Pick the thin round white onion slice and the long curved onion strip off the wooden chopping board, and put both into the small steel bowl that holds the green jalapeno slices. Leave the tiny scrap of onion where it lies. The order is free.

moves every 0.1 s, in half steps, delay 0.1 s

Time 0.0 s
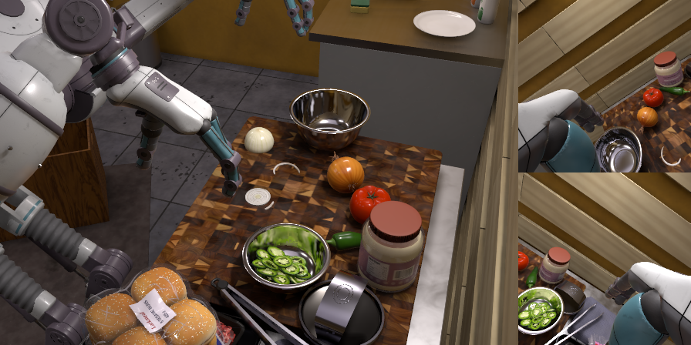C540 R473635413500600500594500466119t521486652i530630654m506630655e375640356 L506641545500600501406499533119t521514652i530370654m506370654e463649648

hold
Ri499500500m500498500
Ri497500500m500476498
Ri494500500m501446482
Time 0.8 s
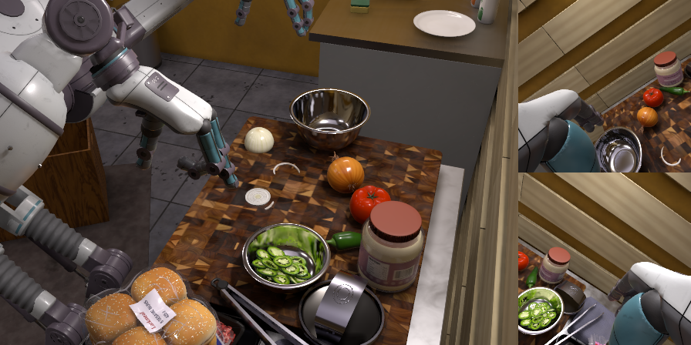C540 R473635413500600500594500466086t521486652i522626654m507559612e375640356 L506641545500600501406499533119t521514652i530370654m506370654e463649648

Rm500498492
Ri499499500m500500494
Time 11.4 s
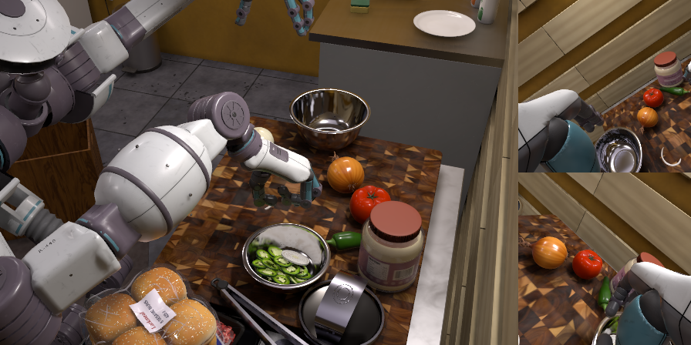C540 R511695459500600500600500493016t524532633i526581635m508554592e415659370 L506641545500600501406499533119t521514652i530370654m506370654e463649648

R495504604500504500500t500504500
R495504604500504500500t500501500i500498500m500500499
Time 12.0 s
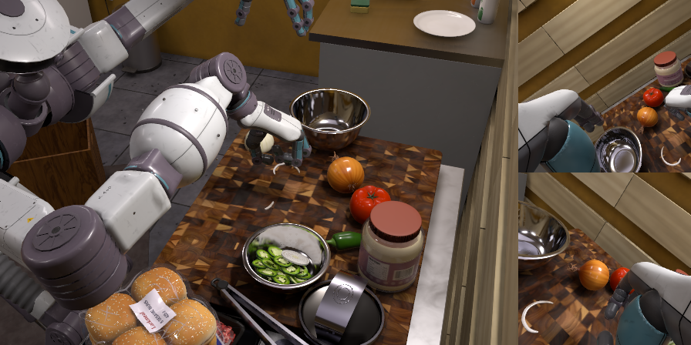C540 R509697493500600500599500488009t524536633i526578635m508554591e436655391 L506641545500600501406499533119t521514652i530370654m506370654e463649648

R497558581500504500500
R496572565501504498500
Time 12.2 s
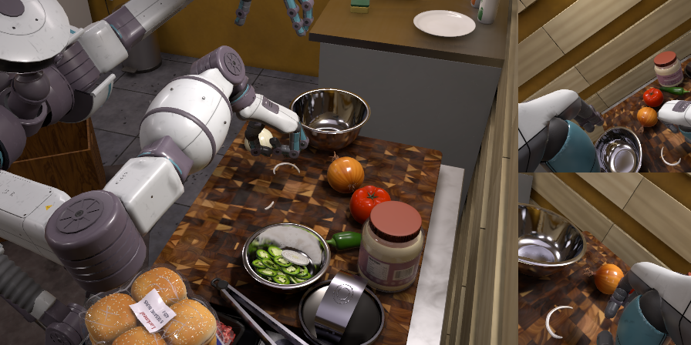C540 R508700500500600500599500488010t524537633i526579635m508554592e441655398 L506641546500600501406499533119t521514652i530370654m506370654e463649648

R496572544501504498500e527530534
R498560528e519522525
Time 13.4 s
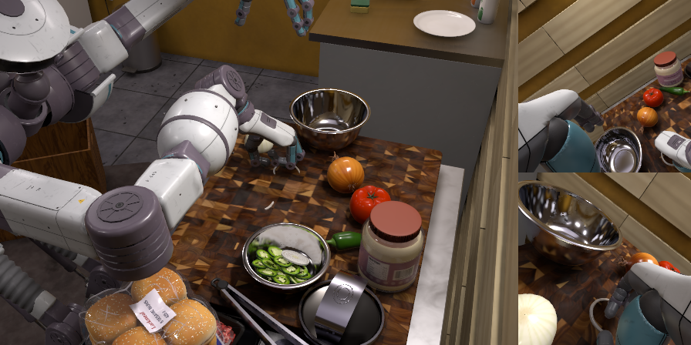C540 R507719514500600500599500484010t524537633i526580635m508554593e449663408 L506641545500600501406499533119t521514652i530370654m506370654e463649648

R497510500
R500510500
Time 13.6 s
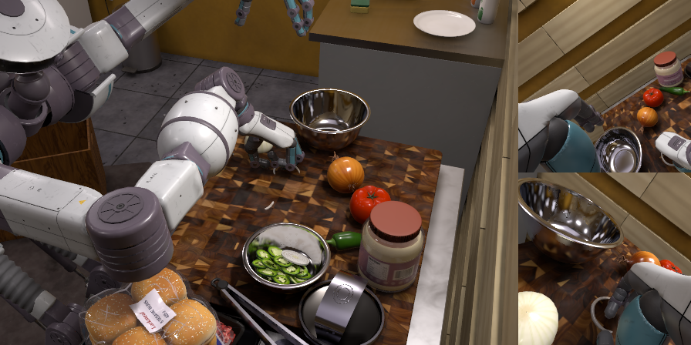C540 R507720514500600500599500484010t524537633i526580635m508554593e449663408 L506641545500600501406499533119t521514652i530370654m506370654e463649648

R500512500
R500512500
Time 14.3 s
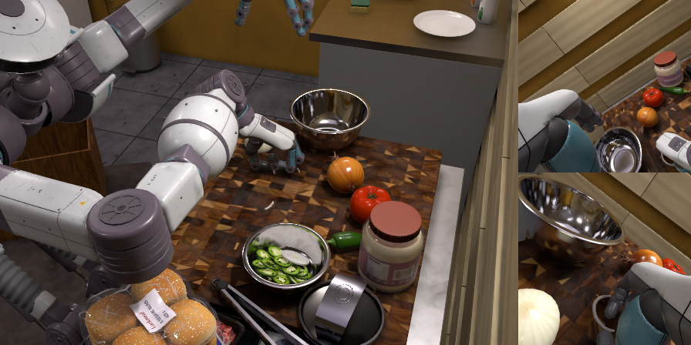C540 R507721514500600500599500484010t524537633i526580635m508554593e449664407 L506641545500600501406499533119t521514652i530370654m506370654e463649648

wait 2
Rt500504500i500496500
Ri500495500
Rt500504500
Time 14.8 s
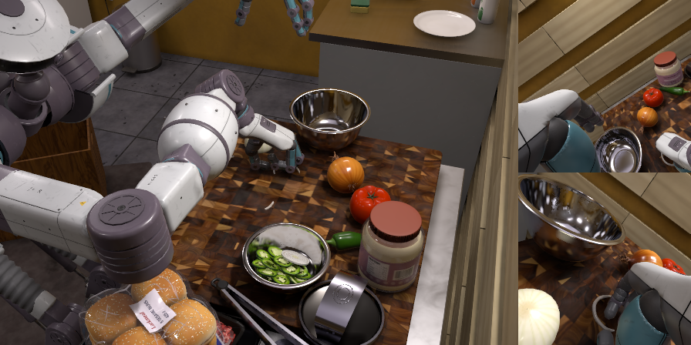C540 R507721514500600500599500484007t524539633i526577635m508554593e449664407 L506641545500600501406499533119t521514652i530370654m506370654e463649648

Rt500503500i501495500
Ri501495500
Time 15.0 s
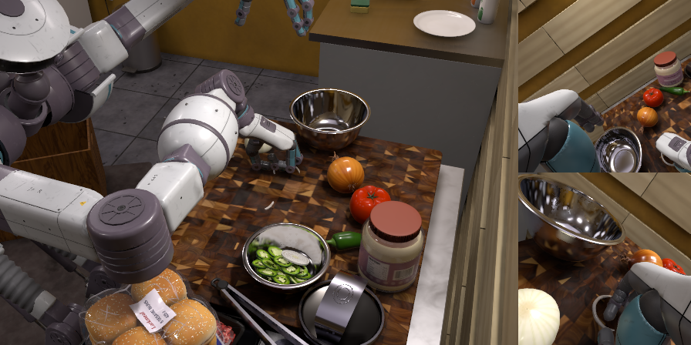C540 R507721514500600500599500484004t524541633i527575635m508554593e449664407 L506641545500600501406499533119t521514652i530370654m506370654e463649648

Rt500503500i501495500
Rt500503500i500495500
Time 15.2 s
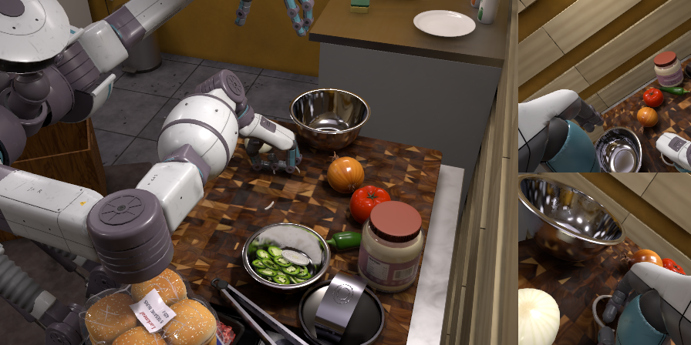C540 R507721514500600500599500484000t524542633i527571635m508554593e449664408 L506641545500600501406499533119t521514652i530370654m506370654e463649648

Rt500504500i500496500
Rt500504500i500496500
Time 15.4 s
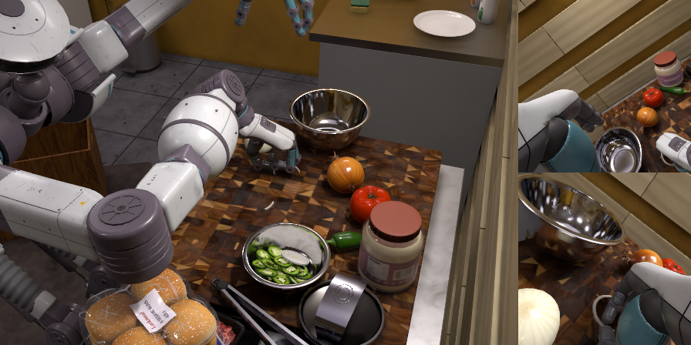C540 R507722514500600500599500484000t524544633i528569635m508554593e449664408 L506641545500600501406499533119t521514652i530370654m506370654e463649648

Rt500504500
R500502500t500500499i500499499
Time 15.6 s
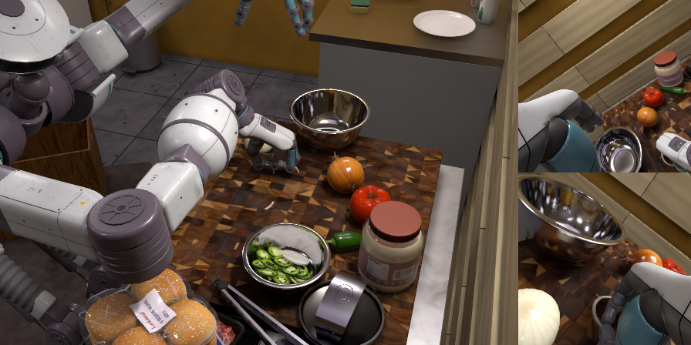C540 R507721514500600500599500484000t524545634i527567636m509554593e449664408 L506641545500600501406499533119t521514652i530370654m506370654e463649648

Rt501502498i501497498m500500497
Rm500499496
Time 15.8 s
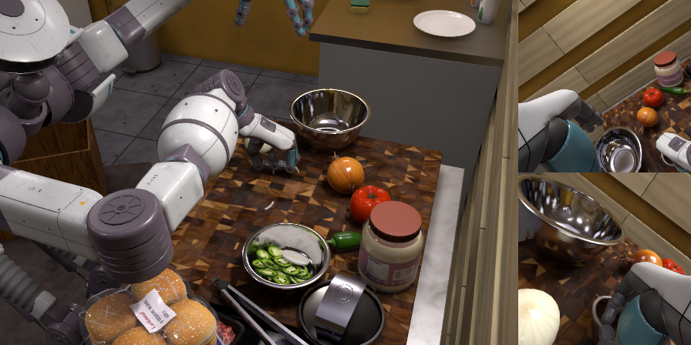C540 R507721514500600500599500484000t524545633i527567635m509554593e449664408 L506641545500600501406499533119t521514652i530370654m506370654e463649648

Rt500504499m500500496
R500500500i500497499m500500496
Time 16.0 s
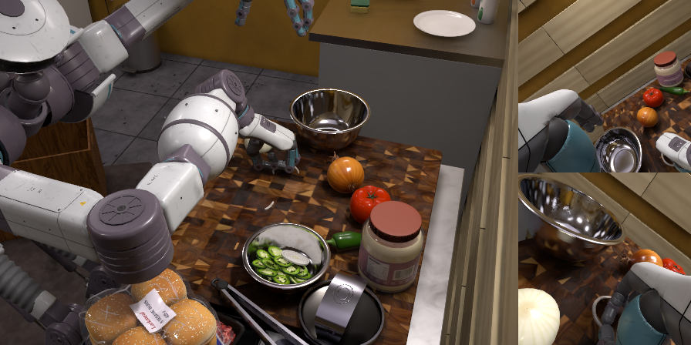C540 R507722514500600500599500484000t525545633i528567635m509554589e449664408 L506641545500600501406499533119t521514652i530370654m506370654e463649648

R500496500m500500496
R500490497m500500496
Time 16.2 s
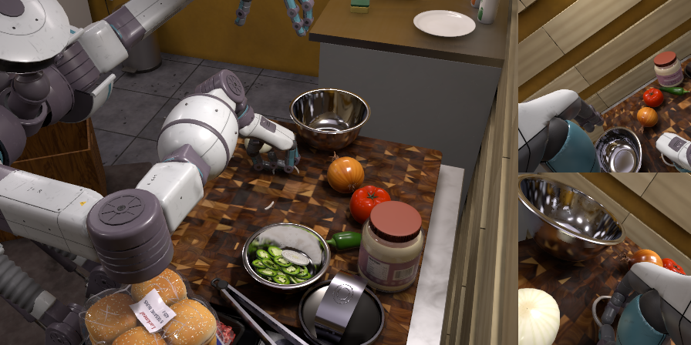C540 R507721514500600500599500484000t524545634i528567635m509554587e449664408 L506641545500600501406499533119t521514652i530370654m506370654e463649648

R500478493
R500466490t501503498m500500496
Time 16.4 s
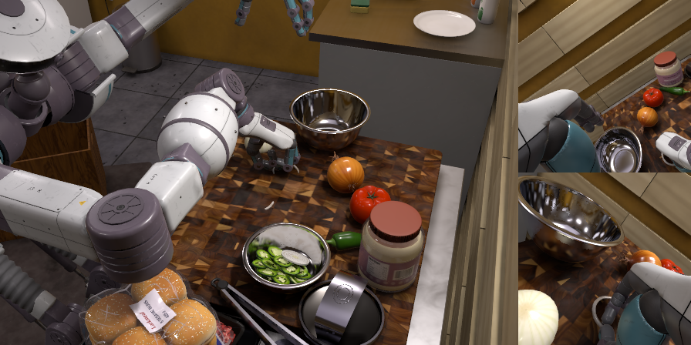C540 R507720514500600500599500484000t524545634i527567636m509554585e449664407 L506641545500600501406499533119t521514652i530370654m506370654e463649648

R500452486
R499440480
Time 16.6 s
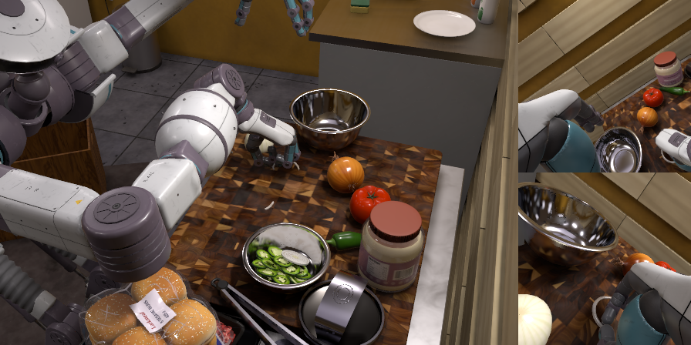C540 R507717513500600500599500484000t524545634i527567636m509554583e448662406 L506641545500600501406499533119t521514652i530370654m506370654e463649648

R501432464
R502432445
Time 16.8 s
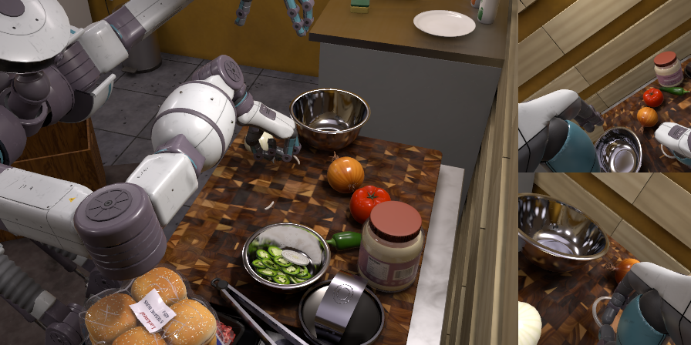C540 R507709510500600500599500484000t524545634i527567636m509554581e447659405 L506641545500600500406499533119t521514652i530370654m506370654e463649648

R504446425
R503468409
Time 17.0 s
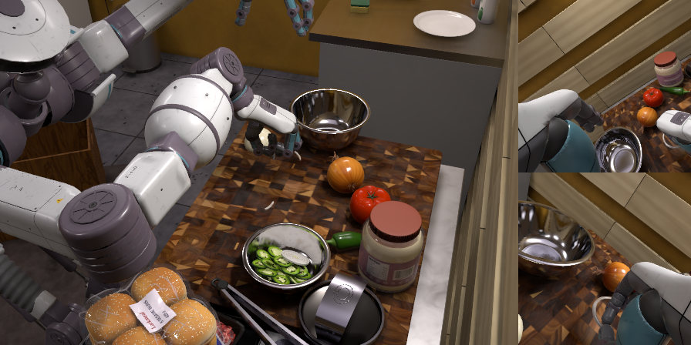C540 R507704506500600500599500484000t524545634i527567636m509554581e443655401 L506641546500600500406499533119t521514652i530370654m506370654e463649648

R503484402
R503494399
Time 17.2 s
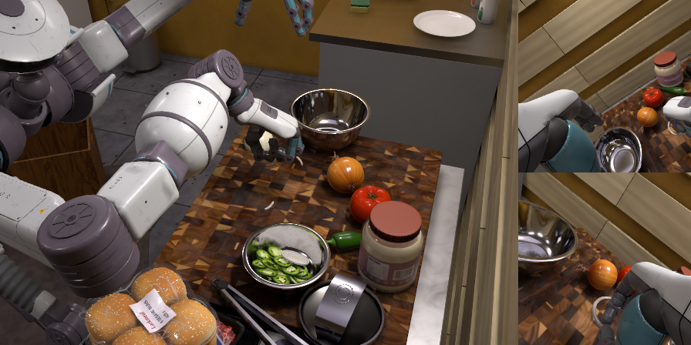C540 R508699494500600500599500484000t524545634i527567636m509554581e438655394 L506641545500600500406500533119t521514652i530370654m506370654e463649648

R503498399
R503498399
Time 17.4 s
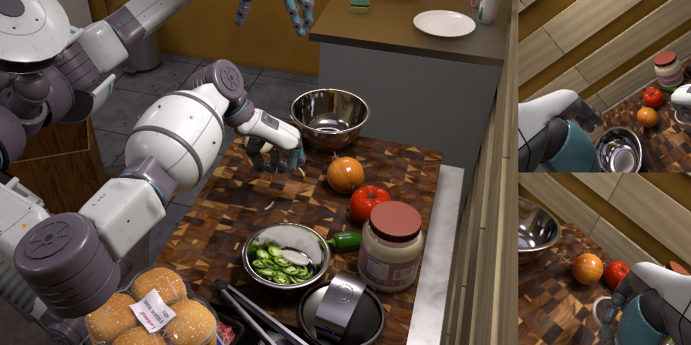C540 R508699483500600500599500484000t524545634i527567636m509554581e432656386 L506641545500600500406499533119t521514652i530370654m506370654e463649648

R503498399e437510441
R503500399e436508445
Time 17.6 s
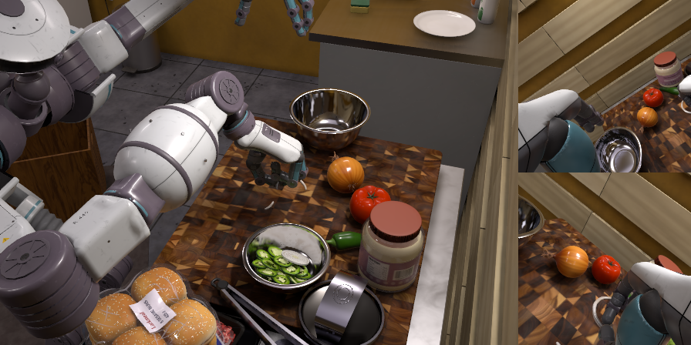C540 R508699475500600500599500484000t524545634i527567636m509554581e425658379 L506641545500600500406500533119t521514652i530370654m506370654e463649648

R503500399e435514447
R501502401e435516450
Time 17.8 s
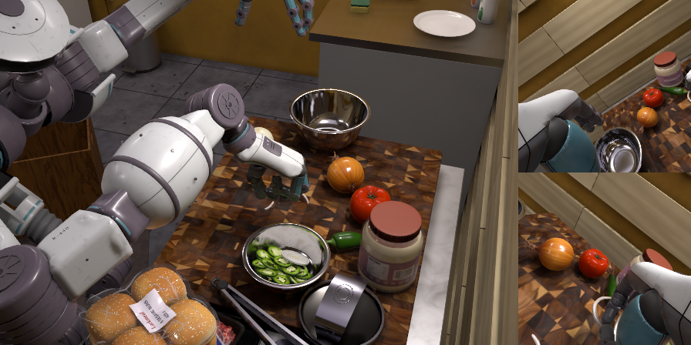C540 R509698464500600500599500484000t524545634i527567636m509554581e418658373 L506641545500600500406500533119t521514652i530370654m506370654e463649648

R503504409e441512459
R502508421
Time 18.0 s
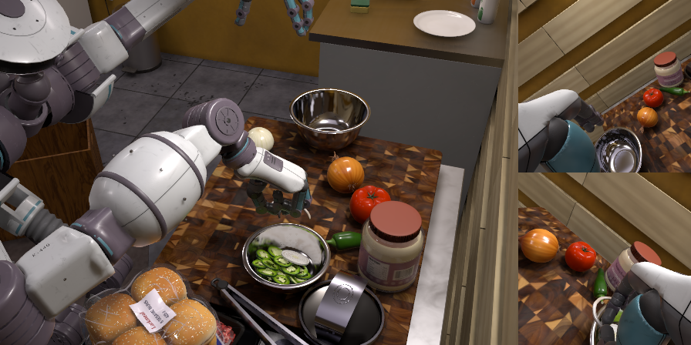C540 R509699451500600500599500484000t524545634i527567636m509554581e412660368 L506641545500600500406499533119t521514652i530370654m506370654e463649648

R503508436
R501516447
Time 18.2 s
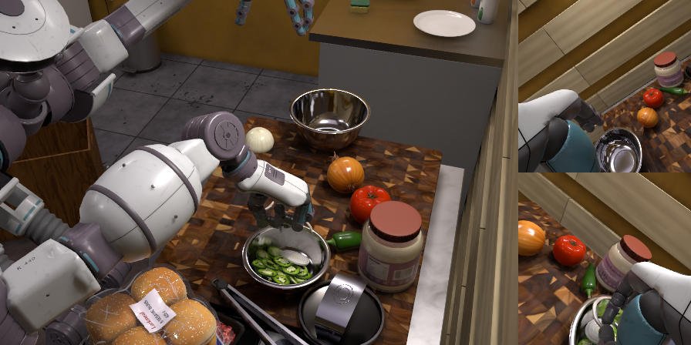C540 R509700443500600500599500484000t524545634i527567636m509554581e406661364 L506641545500600501406499533119t521514652i530370654m506370654e462649648

R502514462
R501512474
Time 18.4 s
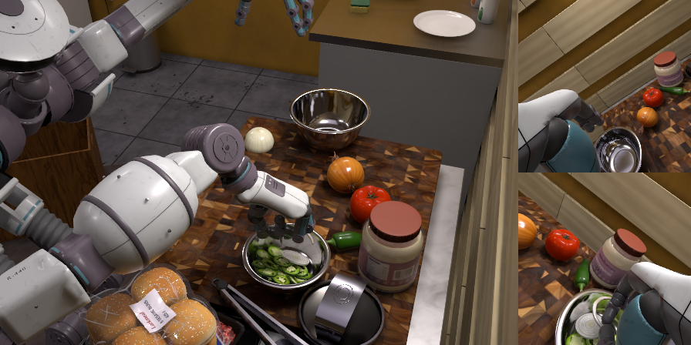C540 R509701438500600500599500484000t524545634i527567636m509554581e403663362 L506641545500600501406499533119t521514652i530370654m506370654e463649648

R500506486
hold
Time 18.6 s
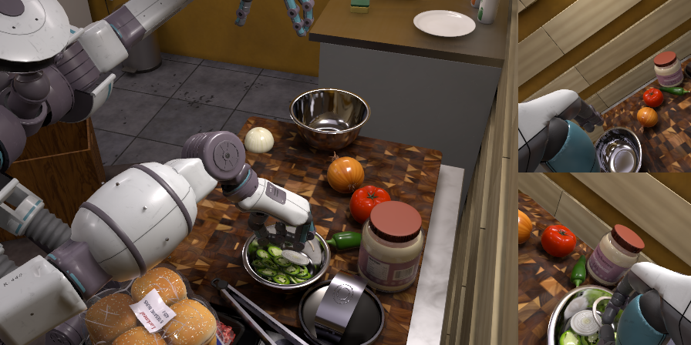C540 R509702436500600500599500484000t524545634i527567636m509554581e401664361 L506641545500600501406499533119t521514652i530370654m506370654e463649648

hold
hold
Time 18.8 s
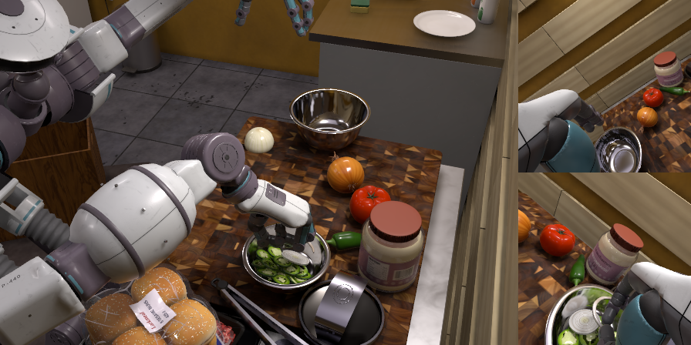C540 R509702435500600500599500484000t524545634i527567636m509554581e401665360 L506641545500600501406499533119t521514652i530370654m506370654e463649648

R502508501
R499516502
R499526502
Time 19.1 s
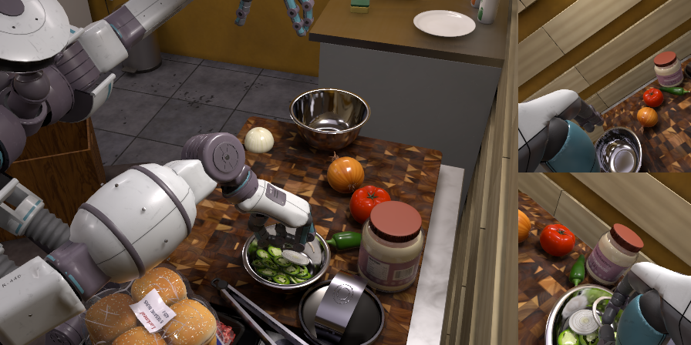C540 R510703435500600500599500484000t524545634i527567636m509554581e401665360 L506641545500600501406499533119t521514652i530370654m506370654e463649648

R499530502
R499528502
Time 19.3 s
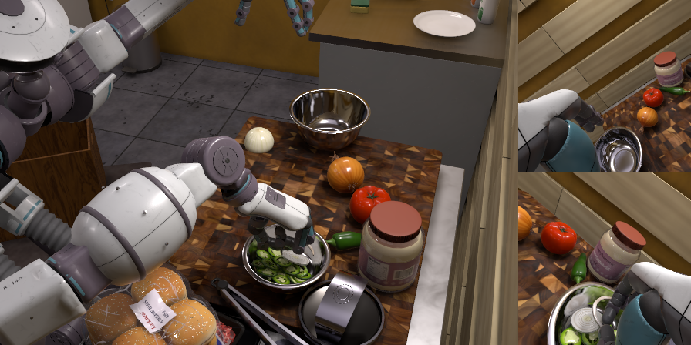C540 R509705435500600500599500484000t524545634i527567636m509554581e401666360 L506641545500600501406499533119t521514652i530370654m506370654e463649648

R500518500
R500508500
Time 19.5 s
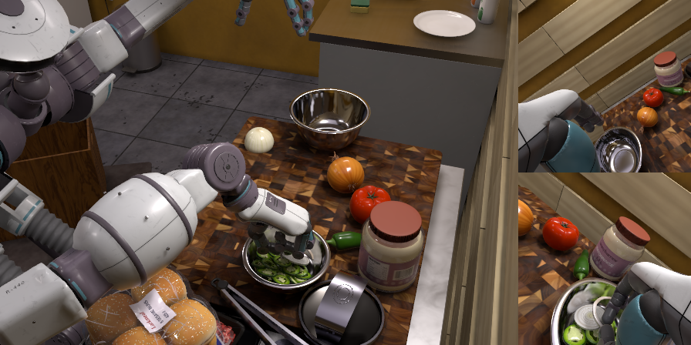C540 R509709436500600500599500484000t524545634i527567636m509554581e401668360 L506641545500600501406499533119t521514652i530370654m506370654e463649648

hold
hold
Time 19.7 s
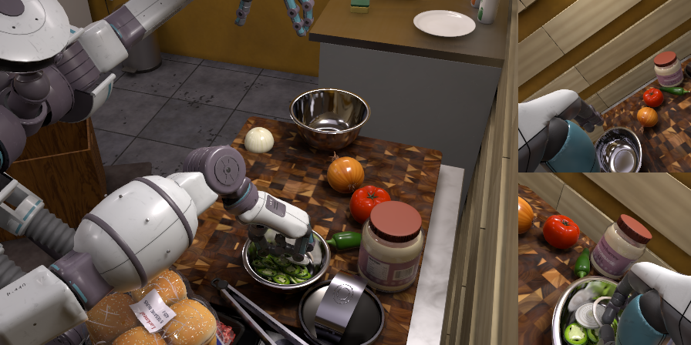C540 R509710436500600500599500484000t524545634i527567636m509554581e401668360 L506641545500600501406499533119t521514652i530370654m506370654e463649648

hold
R500498500t500502499i500498499m500501500
R500496500t500499500i500499500m500499500
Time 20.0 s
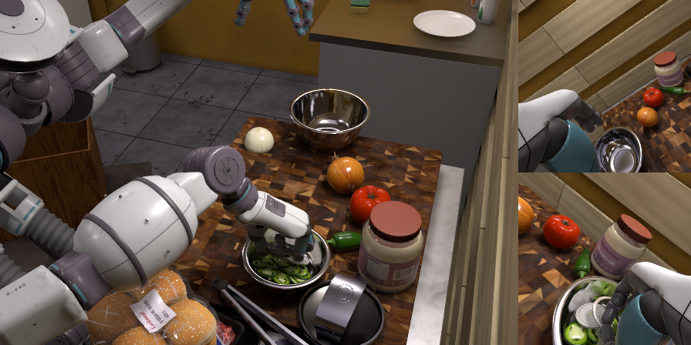C540 R509710436500600500599500484000t524545634i527567636m509554581e401668360 L506641545500600501406499533119t521514652i530370654m506370654e463649648

R500494500i500501500m500499500
R500490500t500499500m500499500
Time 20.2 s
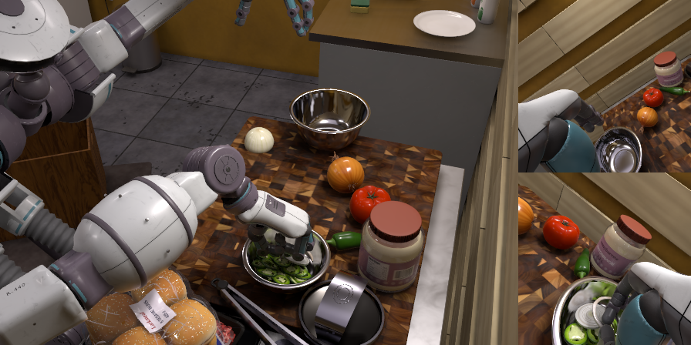C540 R509709436500600500599500484000t524545634i528567636m509554581e400668360 L506641545500600501406499533119t521514652i530370654m506370654e463649648

R500482500t500498500i499504500m500500502
R500474500t500495500i499508500m500500507
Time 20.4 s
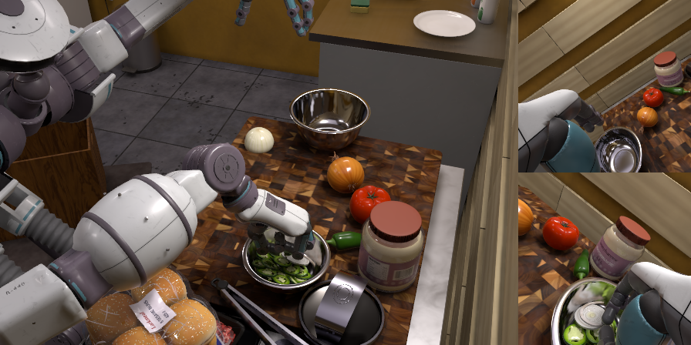C540 R509708436500600500599500484000t524544634i527568636m509553581e401668360 L506641545500600501406499533119t521514652i530370654m506370654e463649648

R498458499t500492500i499510500m500500508e499478502
R496442499t500490500i499511500m500501507e499466504
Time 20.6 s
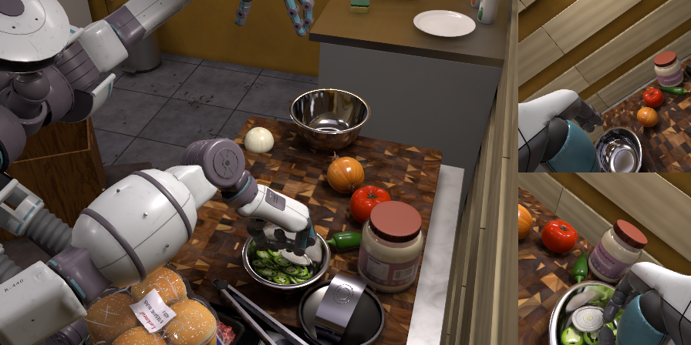C540 R509705436500600500599500484002t524541634i527573635m509553586e401667360 L506641545500600501406499533119t521514652i530370654m506370654e463649648

R488428496t500489500i499511500m500501505
R481420492t500491499i498511500
